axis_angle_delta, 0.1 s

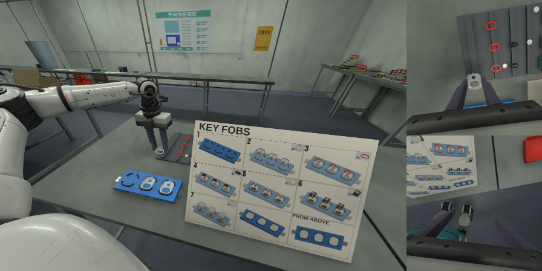R 301 -200 1072, 0 0 -100, 0 -100 0, 128. L 437 452 878, 0 0 -100, 32 -95 0, 41. Base. Camera 145 46 1263, 70 44 -57, 53 -85 0

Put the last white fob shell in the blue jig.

right position: 0.0 0.0 0.0
left position: -5.3 0.0 0.5; rotation: -0.39 0.83 -0.41 0.1; gripper: 3.9
base: 0.0 0.0 0.0
